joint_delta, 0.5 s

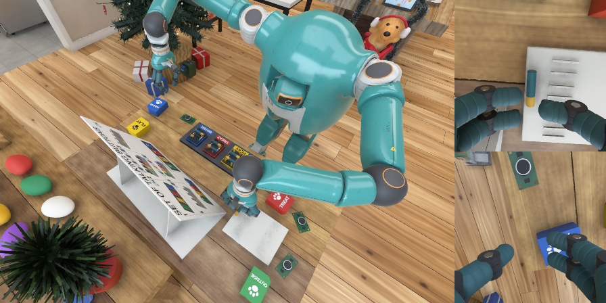R joints 76 104 -56 120 103 -83 39, 390 -381 132, 0 1 -100, 100 -1 0, 32, tips 0 -25 145, 12 24 147, -12 25 147. L joints 89 52 -65 91 -97 89 157, 532 154 41, 0 0 -100, -16 99 0, 14, tips 0 16 129, 12 -15 131, -12 -15 131. Torso joints 436. Base. Camera 757 289 711, -43 -39 -82, -70 71 4

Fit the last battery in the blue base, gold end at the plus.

R500500500500500500500501t500500500i500500500m500500500 L483496493499486483503500t500501500i500500500m500500500 B500500500
